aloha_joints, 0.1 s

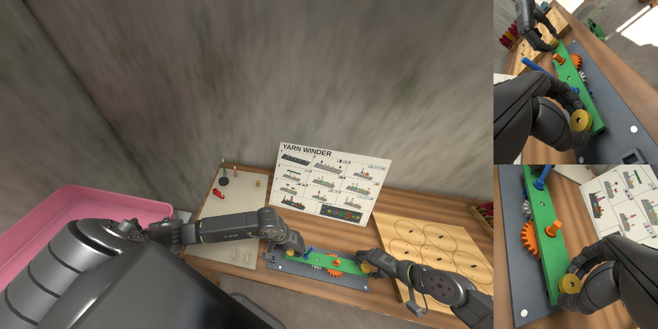R joints 41 64 -75 100 88 -33 -39, 434 -240 64, 0 0 -100, 48 88 0, 26, tips 13 19 105, 20 58 105, 5 58 105, -8 34 56, -18 33 50. L joints 16 27 -53 112 -142 62 166, 359 -6 63, 0 -1 -100, -35 94 0, 26, tips 8 -19 104, 20 -58 105, 5 -58 105, -8 -34 55, -18 -33 50. Torso joints 808. Base. Camera 122 39 700, 61 34 -72, 49 -87 0
[0.279, 0.466, -0.923, 1.951, -2.485, 1.090, 2.901, 0.32, 0.008, -0.019, 0.104, 0.020, -0.058, 0.105, 0.005, -0.058, 0.105, -0.008, -0.034, 0.055, -0.018, -0.033, 0.050, 0.718, 1.122, -1.308, 1.754, 1.530, -0.571, -0.679, 0.33, 0.013, 0.019, 0.105, 0.020, 0.058, 0.105, 0.005, 0.058, 0.105, -0.008, 0.034, 0.056, -0.018, 0.033, 0.050, 0.808, 0.000, 0.000, 0.000]

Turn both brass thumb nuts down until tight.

[0.276, 0.463, -0.923, 1.952, -2.490, 1.090, 2.904, 0.14, 0.014, -0.024, 0.104, 0.020, -0.058, 0.105, 0.005, -0.059, 0.105, -0.008, -0.034, 0.056, -0.017, -0.033, 0.050, 0.718, 1.122, -1.307, 1.752, 1.531, -0.571, -0.681, 0.29, 0.011, 0.022, 0.104, 0.020, 0.058, 0.105, 0.005, 0.058, 0.105, -0.008, 0.034, 0.056, -0.018, 0.032, 0.050, 0.808, 0.000, 0.000, 0.000]
